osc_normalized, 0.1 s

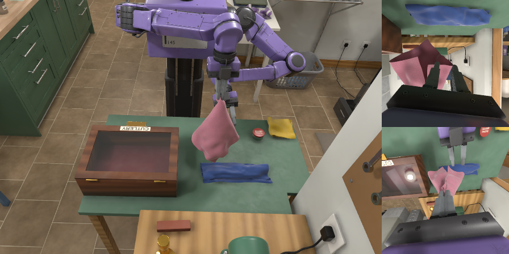R 524 122 362, 17 1 -99, -9 100 -1, 3. L 487 181 188, 92 13 -38, -5 98 21, 29. Base. Camera 1200 9 931, -68 2 -73, -1 100 4

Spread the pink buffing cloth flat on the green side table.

[0.018, 0.009, 0.000, 0.010, 0.003, -0.074, 0.92, 0.005, -0.033, -0.004, -0.029, -0.037, 0.055, 0.40, 0.000, 0.000, 0.000]
